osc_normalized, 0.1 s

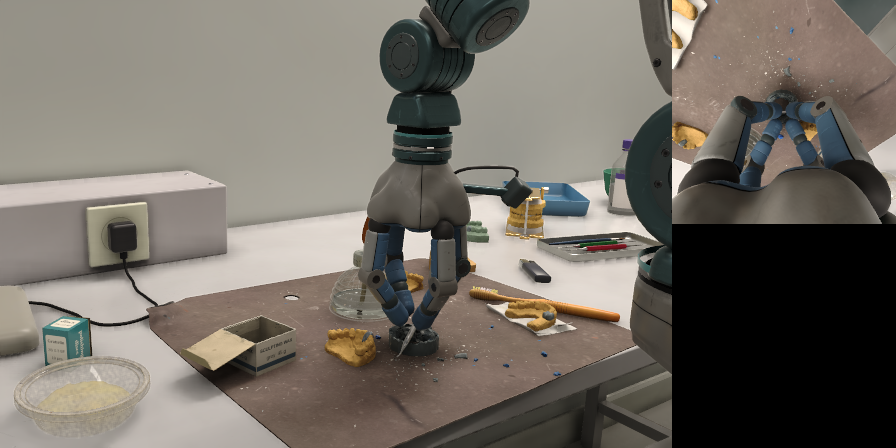R 494 -41 47, 0 0 -100, 15 99 0, 14, tips 0 -17 157, 17 0 158, 0 17 157, -17 0 157. Camera -47 422 311, 81 -54 -24, -55 -83 2

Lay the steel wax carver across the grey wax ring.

[-0.010, -0.010, 0.085, 0.000, 0.000, 0.000, 0.82, 0.000, 0.000, 0.000, 0.000, 0.000, 0.000, 0.000, 0.000, 0.000, 0.000, 0.000, 0.000]
